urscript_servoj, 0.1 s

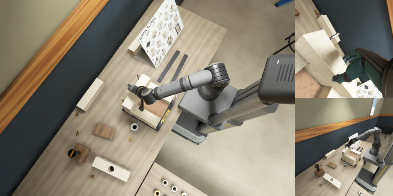R joints -69 20 -24 101 -39 50 66, 433 266 211, 1 -26 -97, 100 -1 2, 51, tips 13 6 105, 18 69 105, 4 69 105. Torso joints 580. Base. Camera 208 520 1243, 14 -23 -96, -86 -51 0
servoj([-1.2073, 0.3447, -0.4174, 1.7682, -0.6772, 0.8694, 1.1522])
rq_move(94)
set_thumb([0.013, 0.006, 0.105])
set_index([0.018, 0.069, 0.105])
set_middle([0.004, 0.069, 0.105])
set_torso([0.580])
set_base([0.000, 0.000, 0.0000])

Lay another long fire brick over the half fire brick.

servoj([-1.2058, 0.3493, -0.4172, 1.7681, -0.6774, 0.8656, 1.1549])
rq_move(157)
set_thumb([0.013, 0.014, 0.105])
set_index([0.018, 0.064, 0.105])
set_middle([0.004, 0.066, 0.105])
